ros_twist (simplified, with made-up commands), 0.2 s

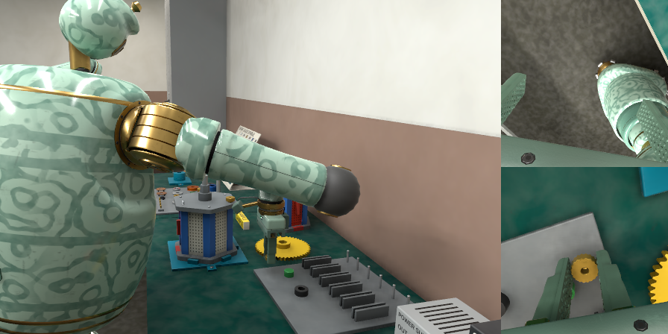R 440 -247 52, 1 1 -100, 70 71 1, 24. L 382 399 323, 0 1 -100, 0 -100 -1, 110. Base. Camera -399 -734 487, 82 54 -20, 55 -83 1

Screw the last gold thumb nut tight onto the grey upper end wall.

right_twist: {linear: {x: -0.006, y: 0.016, z: 0.186}, angular: {x: 0.00, y: -0.01, z: 0.24}}
right_gripper: {position: 0.001}
left_twist: {linear: {x: 0.000, y: 0.000, z: 0.000}, angular: {x: 0.00, y: 0.00, z: 0.00}}
left_gripper: {position: 0.110}
cmd_vel: {linear: {x: 0.000, y: 0.000}, angular: {z: 0.00}}
